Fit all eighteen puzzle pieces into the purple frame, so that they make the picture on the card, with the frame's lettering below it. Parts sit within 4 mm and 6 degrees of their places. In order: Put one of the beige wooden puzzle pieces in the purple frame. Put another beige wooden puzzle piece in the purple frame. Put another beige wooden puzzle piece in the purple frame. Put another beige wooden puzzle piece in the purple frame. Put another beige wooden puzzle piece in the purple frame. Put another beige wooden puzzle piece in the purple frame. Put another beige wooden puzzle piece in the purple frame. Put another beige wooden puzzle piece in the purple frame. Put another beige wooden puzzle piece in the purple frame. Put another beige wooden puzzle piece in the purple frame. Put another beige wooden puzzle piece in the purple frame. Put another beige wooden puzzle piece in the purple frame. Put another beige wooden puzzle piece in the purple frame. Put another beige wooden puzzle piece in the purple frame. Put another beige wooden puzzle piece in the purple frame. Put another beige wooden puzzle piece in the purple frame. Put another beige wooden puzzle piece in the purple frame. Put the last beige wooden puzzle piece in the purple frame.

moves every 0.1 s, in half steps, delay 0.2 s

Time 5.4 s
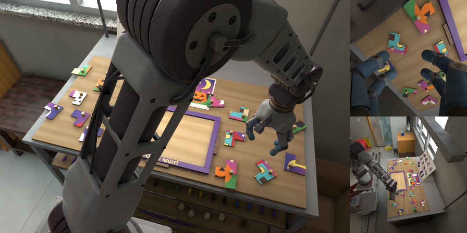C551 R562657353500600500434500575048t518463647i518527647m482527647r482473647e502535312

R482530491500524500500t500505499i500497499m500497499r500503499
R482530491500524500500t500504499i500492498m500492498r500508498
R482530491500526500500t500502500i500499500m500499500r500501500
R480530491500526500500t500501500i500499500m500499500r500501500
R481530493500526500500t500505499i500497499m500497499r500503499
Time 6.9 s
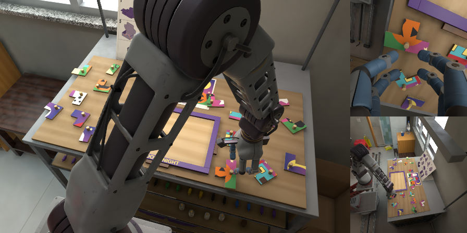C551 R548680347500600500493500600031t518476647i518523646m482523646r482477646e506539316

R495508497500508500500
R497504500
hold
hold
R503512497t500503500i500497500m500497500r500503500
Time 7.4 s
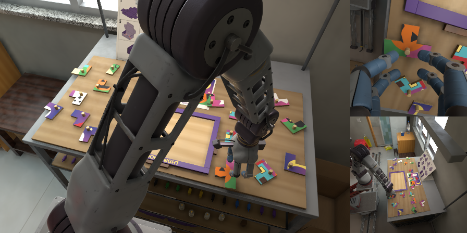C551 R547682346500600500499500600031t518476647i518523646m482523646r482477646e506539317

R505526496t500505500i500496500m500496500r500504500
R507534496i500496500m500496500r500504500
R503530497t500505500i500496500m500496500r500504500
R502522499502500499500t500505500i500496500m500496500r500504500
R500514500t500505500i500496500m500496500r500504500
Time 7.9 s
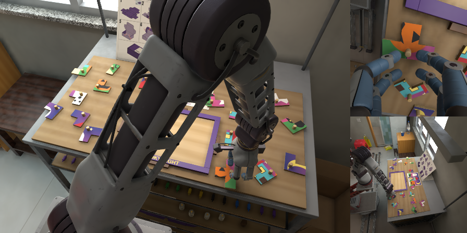C551 R548687346500600500499500600022t518481646i518519646m482519646r482481646e510542319

R500506500t500505500i500496500m500496500r500504500
Rt500505500i500496500m500496500r500504500
Ri500496500m500496500r500504500
Ri500496500m500496500r500504500
Rt500502499i500497499m500498499r500502499
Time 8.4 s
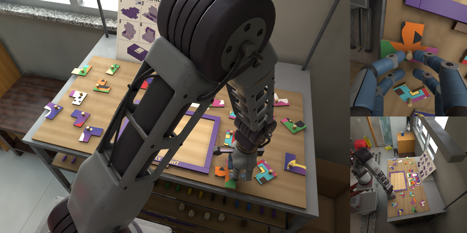C551 R548689346500600500499500600010t518488647i518514647m482514646r482486646e511543319

Rt500505498i500493497m500494498r500506498
Rt500509496i500488495m500490495r500510495
Rt500509496i500488495m500490496r500510496
Rt500510496i500487495m500492497r500508497
R500494500
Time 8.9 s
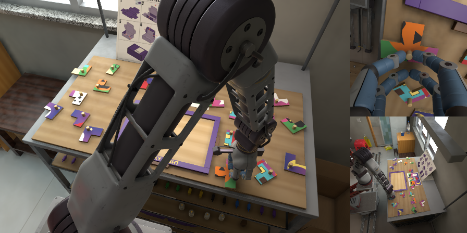C551 R548689346500600500499500600007t518490646i518513646m482506644r482494644e511543319

R500480500
R500466500
R500456500
R494458505
R483464514500502500500
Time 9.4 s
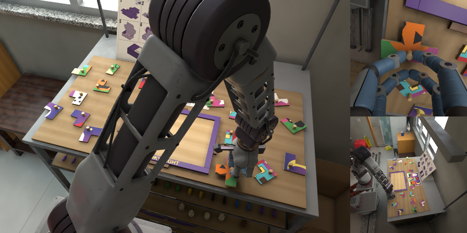C551 R548683346500600500499500600006t518490646i518513646m482506644r482494644e508540317

R460476533500506500500
R434488552498510501500
R420498567500510503500
R420506567501510502500
R433512553501508502500
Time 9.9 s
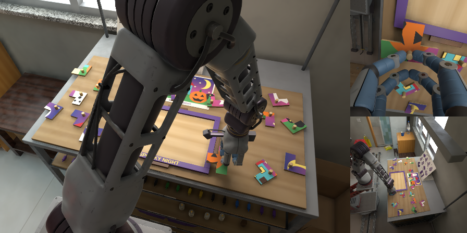C551 R537678355500600500504500600006t518490646i518513646m482506644r482494644e499537319

R453516537500506500500
R475512520500504500500
R491506508
hold
R502500499501500502500
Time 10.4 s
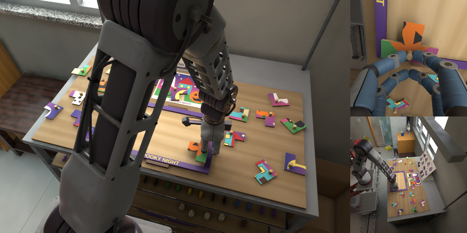C551 R526681363500600500509500600006t518490646i518513646m482506644r482494644e495537325

R500500500
hold
hold
hold
R498512501
R495524504500498500500
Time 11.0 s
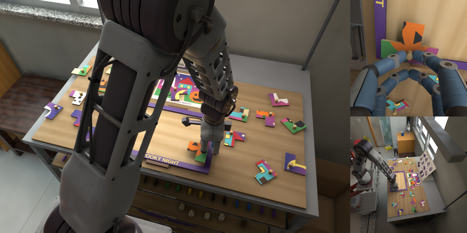C551 R526681363500600500509500600006t518490646i518513646m482506644r482494644e495538325

R495528504
R498520501
R500514500
R500512500
R502510499
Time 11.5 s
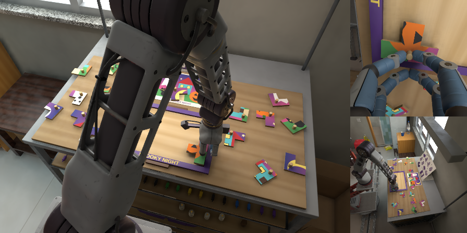C551 R525686364500600500508500600006t518490646i518513646m482506644r482494644e497540329

R504508499
R504506499
R500506500
hold
hold
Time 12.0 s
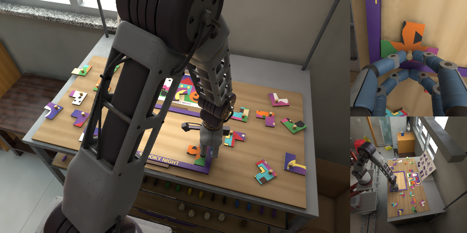C551 R526688364500600500508500600006t518490646i518513646m482506644r482494644e498541330

hold
Rt500504499i500493498m500497499r500503499
Rt500499500i500499500m500499500r500501500
Ri500501500m500501500r500499500
R500502500
Rt500499500i500501500m500501500r500499500
Ri500501500m500501500r500499500
Rt500494500i500505500m500505500r500495500
Rt500491500i500509500m500511501r500489501
Rt500489500i500510500m500514502r500486502
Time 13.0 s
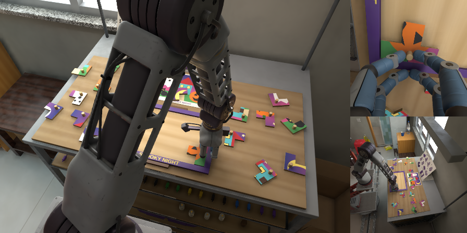C551 R526688364500600500508500600011t518488647i518515647m482508645r482492645e499542330

Ri500506500
Ri500502500m500507501r500493501
hold
Rm500502500r500498500
hold
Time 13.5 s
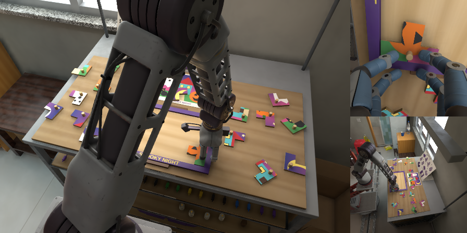C551 R526688364500600500508500600032t518476647i518524647m482522646r482478646e499542330

R500496500
R500486500
R500476500
R500468500
R507464502
R519464505500502500500
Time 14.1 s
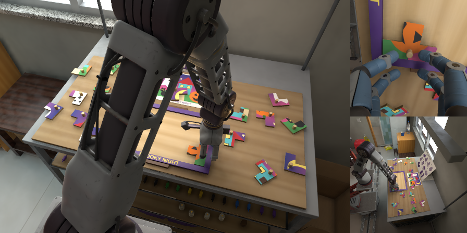C551 R526684364500600500508500600032t518476647i518524647m482523646r482477646e496539327

R543470514502506499500
R569478521500510500500
R594488528500514500500
R613496533500516500500
R623500535500516500500
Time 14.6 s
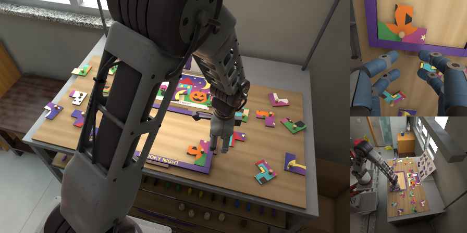C551 R538677368500600501514499599032t518476647i518524647m482523646r482477646e500540325

R626500536500516500500
R626500536499518498500
R627500537499518498500
R627502537500518497500
R626502538502518499500
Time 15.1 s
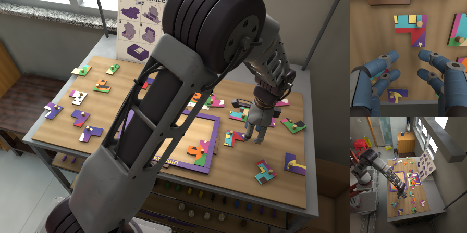C551 R569677377499600500529500596032t518476647i518524647m482523646r482477646e516552331

R624502537502518499500
R626506538500516500500
R615510535500514497500
R597516529500514497500
R571516519500510497500
